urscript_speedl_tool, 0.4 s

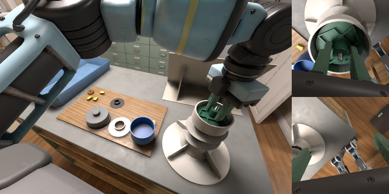R 426 167 76, 0 100 0, 54 0 -84, 110. L 197 253 220, -1 100 0, 23 0 -97, 30. Base. Head 23 42. Camera 475, 0 67 74, 100 0 0

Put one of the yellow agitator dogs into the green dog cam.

speedl(in_tool([0.000, 0.000, 0.000, 0.00, 0.00, 0.00]), a=5) # right
rq_move(0) # right
speedl(in_tool([-0.001, 0.000, -0.034, 0.00, 0.00, 0.00]), a=5) # left
rq_move(172) # left
set_base([0.000, 0.000, 0.000])
set_head([0.00, 0.00])
